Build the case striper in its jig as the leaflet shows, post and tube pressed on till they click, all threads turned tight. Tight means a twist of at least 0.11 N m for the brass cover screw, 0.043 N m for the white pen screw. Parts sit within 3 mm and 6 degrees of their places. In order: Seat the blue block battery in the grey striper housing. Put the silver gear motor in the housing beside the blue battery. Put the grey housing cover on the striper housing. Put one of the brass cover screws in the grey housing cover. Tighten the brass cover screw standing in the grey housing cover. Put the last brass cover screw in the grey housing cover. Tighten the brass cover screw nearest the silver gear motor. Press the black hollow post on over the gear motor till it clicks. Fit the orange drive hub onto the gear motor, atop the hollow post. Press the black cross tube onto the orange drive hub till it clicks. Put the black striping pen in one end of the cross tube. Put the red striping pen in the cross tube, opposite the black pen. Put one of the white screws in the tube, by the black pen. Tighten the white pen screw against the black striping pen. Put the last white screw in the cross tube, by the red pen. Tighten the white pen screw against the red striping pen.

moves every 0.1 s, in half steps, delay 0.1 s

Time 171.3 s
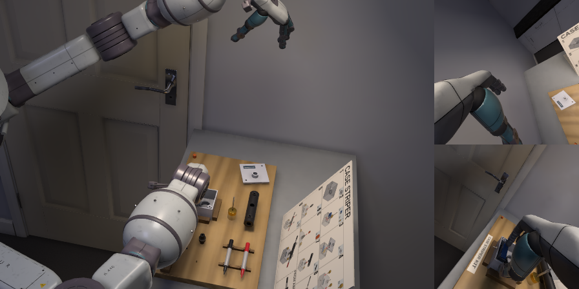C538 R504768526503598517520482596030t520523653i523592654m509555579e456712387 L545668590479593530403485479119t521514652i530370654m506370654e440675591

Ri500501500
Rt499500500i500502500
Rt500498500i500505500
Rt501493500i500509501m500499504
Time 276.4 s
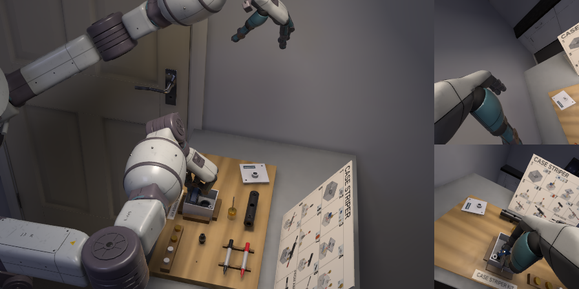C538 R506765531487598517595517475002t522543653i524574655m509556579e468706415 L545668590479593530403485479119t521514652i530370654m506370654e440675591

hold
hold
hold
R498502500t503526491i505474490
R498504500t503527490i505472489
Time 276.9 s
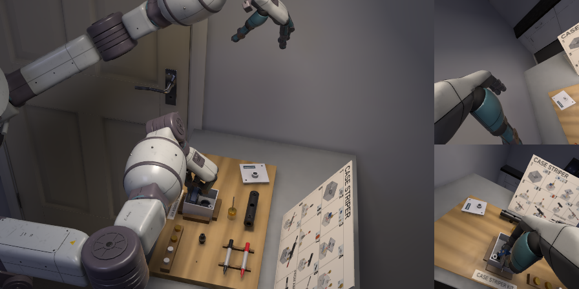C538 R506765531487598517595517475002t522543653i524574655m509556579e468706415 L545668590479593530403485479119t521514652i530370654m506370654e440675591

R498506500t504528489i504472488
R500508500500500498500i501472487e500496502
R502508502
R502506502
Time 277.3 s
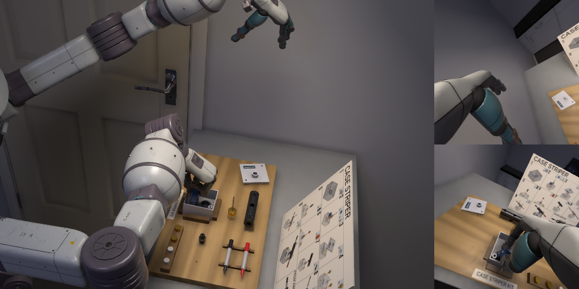C538 R505766531487598517595517475001t522543653i529573655m509556579e468706415 L545668590479593530403485479119t521514652i530370654m506370654e440675591

R502506500500500500500
R504506501
R506504499501500504500t506527489i498472487
R506504499501500506500
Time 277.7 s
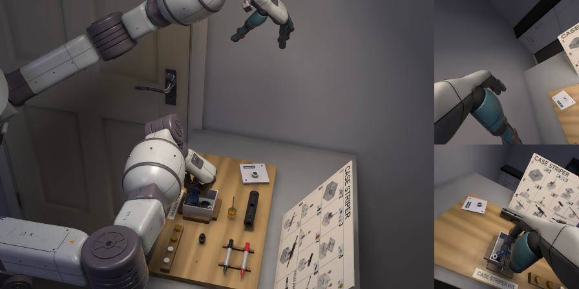C538 R505767531487598517595517475001t522543653i531572655m509556579e468706415 L545668590479593530403485479119t521514652i530370654m506370654e440675591

R507502497502500511500
R507502497502500511500t507528489i501473488
R507502495502500513500
R507502497502500513500
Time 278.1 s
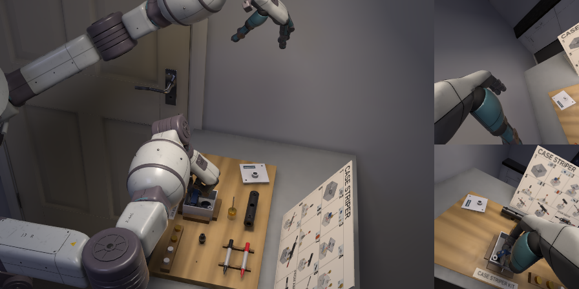C538 R506767531480596518594524476001t522543653i531572655m509556579e468707415 L545668590479593530403485479119t521514652i530370654m506370654e440675591

R508502499504500513500t506528489i497472487
R510502500504500511500
R508502499502500511500
R507502497503500509500
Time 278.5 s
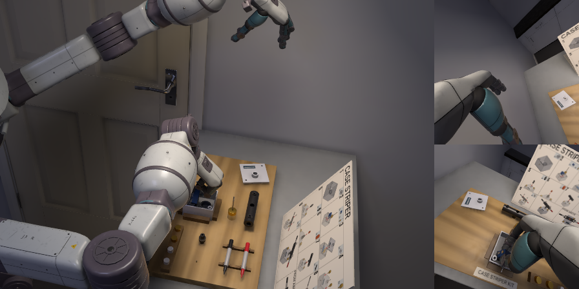C538 R507767531472594520591533476001t522543653i529572655m509556579e469709415 L545668590479593530403485479119t521514652i530370654m506370654e440675591

R504500499501500506500t508529489i501473488
hold
hold
R498500498i505475490
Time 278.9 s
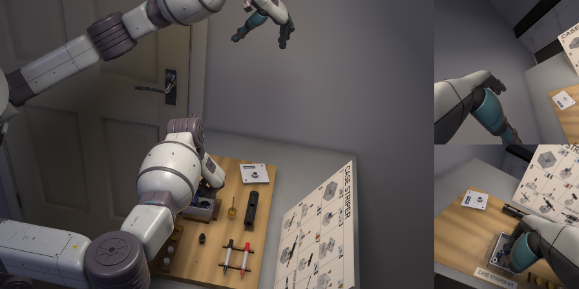C538 R508767531468593521590536476002t522542653i524572654m509556578e469710415 L545668590479593530403485479119t521514652i530370654m506370654e440675591

hold
hold
Ri499472487
R500502500502500502500
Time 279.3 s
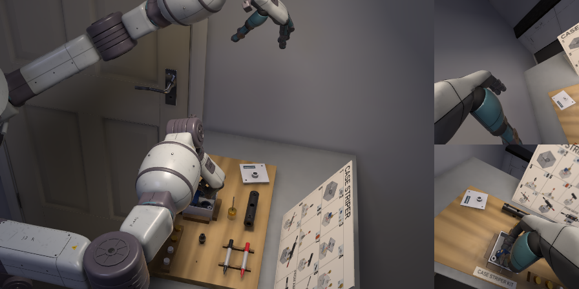C538 R507767530468593521590536476001t525543653i531573655m509556578e469710415 L545668590479593530403485479119t521514652i530370654m506370654e440675591

hold
R500504498
R499504496
R499504496
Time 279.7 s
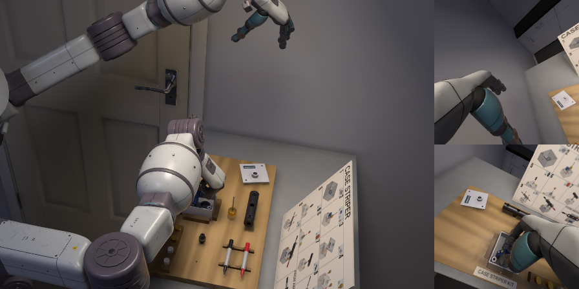C538 R507767531468592521590537477001t524543653i529573655m509556578e469710414 L545668590479593530403485479119t521514652i530370654m506370654e440675591

R501506496501500504500
R505506497502500511500
R505506497502500513500t507528489
R505506497502500513500e502506502
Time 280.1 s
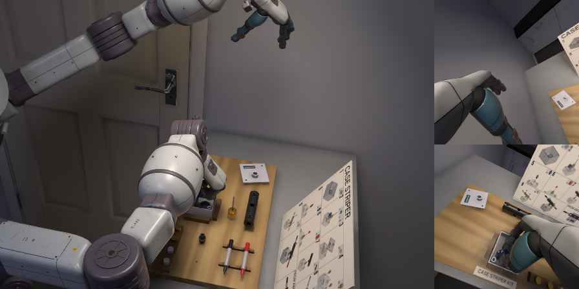C538 R508767530464591522588541477001t525543653i529573655m509556578e469711414 L545668590479593530403485479119t521514652i530370654m506370654e440675591

R505506497502500513500
R505506497504500513500
R505506497504500513500
R507506497502500513500
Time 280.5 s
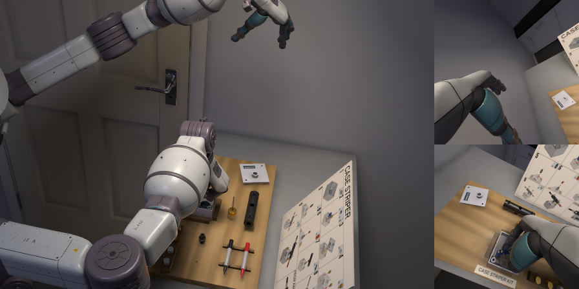C538 R508768530457587524585548478002t525542653i529572655m509556578e469712415 L545668590479593530403485479119t521514652i530370654m506370654e440674591

R507506497502500513500i500474489
R507506497502500511500
Rt505531488i498473488
R502504502501500504500t503532488i493472487
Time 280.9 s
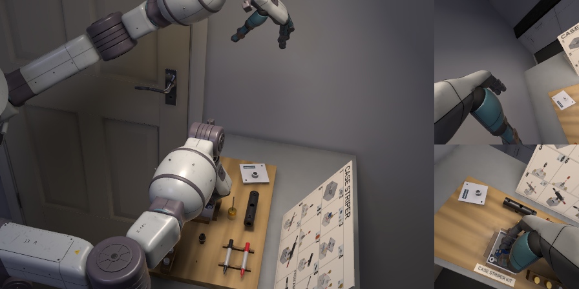C538 R509768529450583525581555479003t530539654i537570654m509556578e469714415 L545668590479593530403485479119t521514652i530370654m506370654e440675591

R502504500500500502500i496473487
Ri503477490
R499504496t509532487i504478491
R500504500498500498500
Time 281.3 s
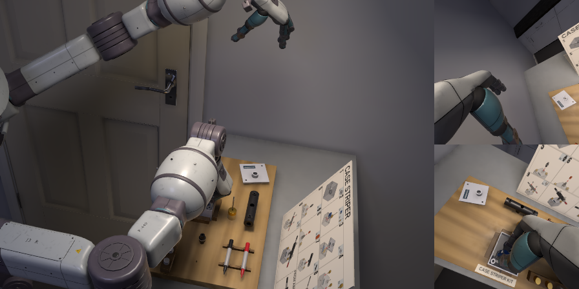C538 R509768530450583525581555479002t527541654i524572654m509556578e470715416 L545668590479593530403485479119t521514652i530370654m506370654e440675591

R499502504499500496500t503530488i504475490
R501502504499500496500
R502500502499500496500t500527489i505473489e500490502
R502500500499500494500
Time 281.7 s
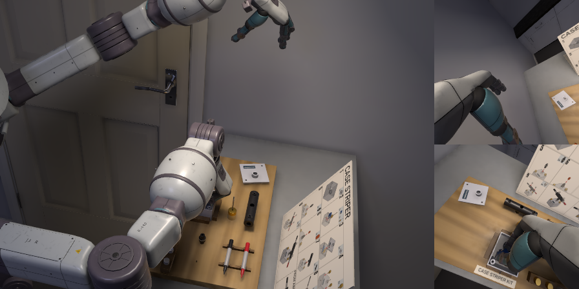C538 R510769530452584524582553478001t530544653i524574655m509556578e470714416 L545668590479593530403485479119t521514652i530370654m506370654e440674591

R502500500499500494500t499527490
hold
Rt498527489
hold
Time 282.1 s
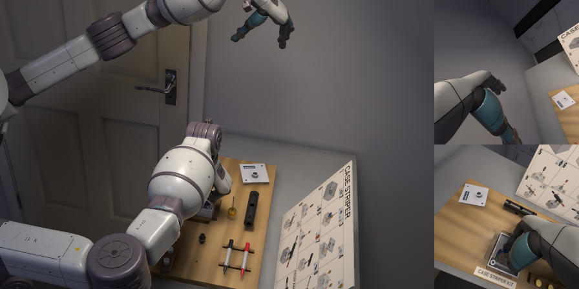C538 R510769530454586523584550478001t530543653i524574655m509556578e470713416 L545668590479593530403485479119t521514652i530370654m506370654e440674591

hold
R501500496t497527489i505472488
R501498496
R501496496
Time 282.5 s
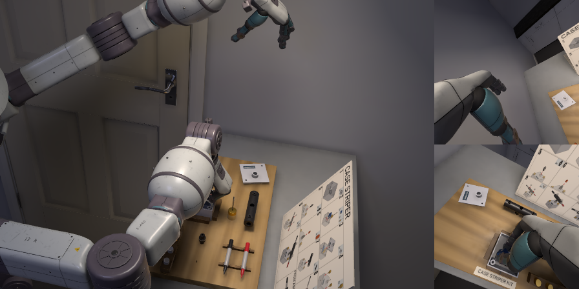C538 R510769530454586523584550478001t529543653i527574655m509556578e470713416 L545668590479593530403485479119t521514652i530370654m506370654e440674591

R502496498
R502494500t499527490i500471487
R502492500
R502488500
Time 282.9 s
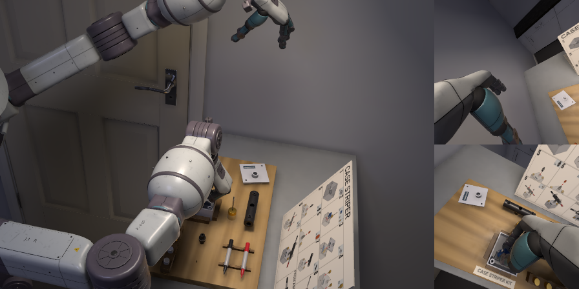C538 R510768530454586523584550478001t524543653i524574655m509556578e469713416 L545668590479593530403485479119t521514652i530370654m506370654e440674591

R500486500
R500484500
R500486500498500498500
R498482502498500489500
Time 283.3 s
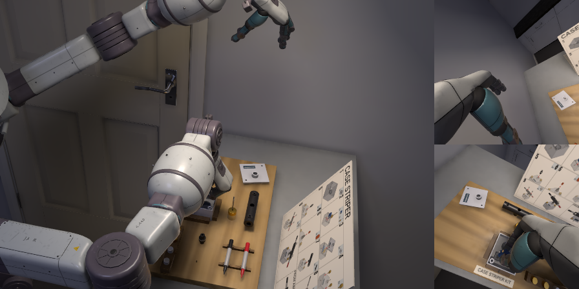C538 R510765530455586523584550478001t524543653i524574655m509556578e469711416 L545668590479593530403485479119t521514652i530370654m506370654e440674591

R496478501497500483500
R496474501496500479500
R496474501496500479500
R496476501496500477500e493470495
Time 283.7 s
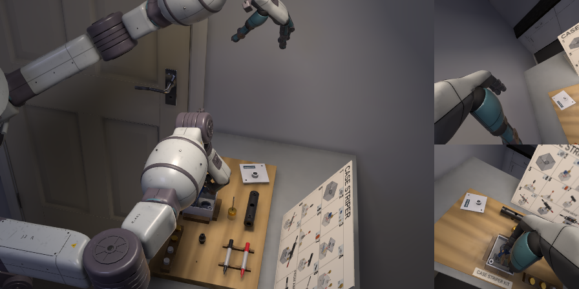C538 R510760530465591521589539477001t524543653i524574655m509556578e469708415 L545668590479593530403485479119t521514652i530370654m506370654e440674591

R496480499496500479500
R498486500
R500494500499500496500
hold
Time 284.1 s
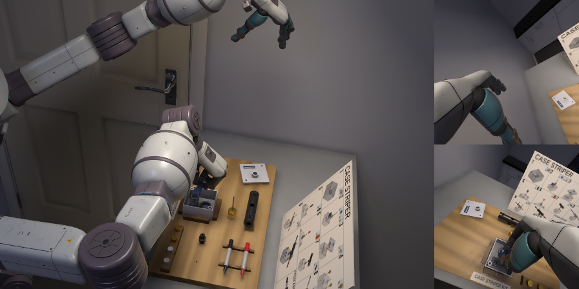C538 R510757530476595519593528476001t524543653i524574655m509556578e468703414 L545668590479593530403485479119t521514652i530370654m506370654e440674591

hold
R502500523489498496500
R504500547475496491500
R503500564467494490500
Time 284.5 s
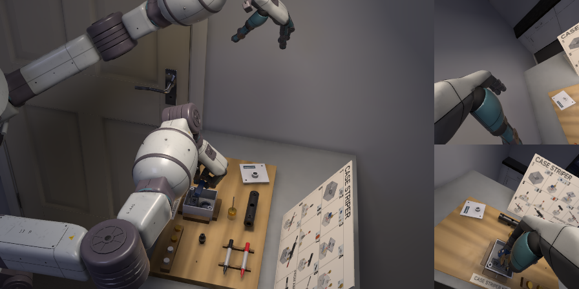C538 R510757532478596514594525476001t524543653i524574655m509556578e468702417 L545668589479593530403485479119t521514652i530370654m506370654e440675591

R505502562467494490500t501527489e513460610
R506502558468494488500
R506500556470494488500
R504500558470494488500
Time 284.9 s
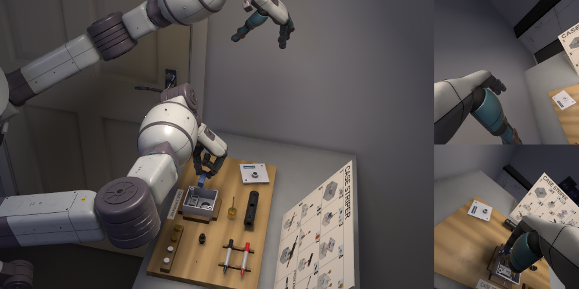C538 R512758543485598491596513475001t523543653i524574655m509556578e471695439 L545668590479593530403485479119t521514652i530370654m506370654e440674591

R506502558469494490500
R504508556471494491500
R504516547477496492500e491492586
R503522537485498493500e492498568
